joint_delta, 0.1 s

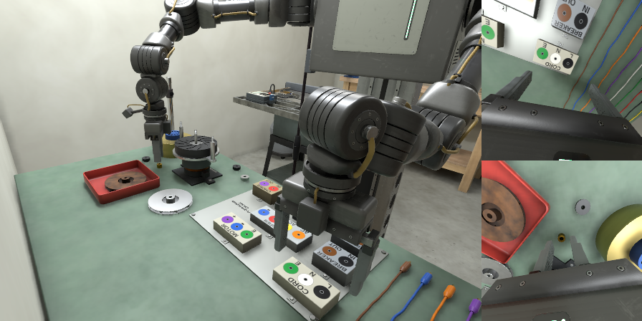R joints 86 51 -120 84 -57 0 -14, 505 -460 901, 0 0 -100, -67 -74 0, 32. L joints 43 -9 0 67 -20 -111 24, 640 153 959, 0 0 -100, 0 100 0, 110. Torso joints 862. Base. Camera 956 278 1253, -69 -60 -40, -67 74 3

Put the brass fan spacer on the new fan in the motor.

R486494500486511499495500 L500500500499500500500500 B500500500
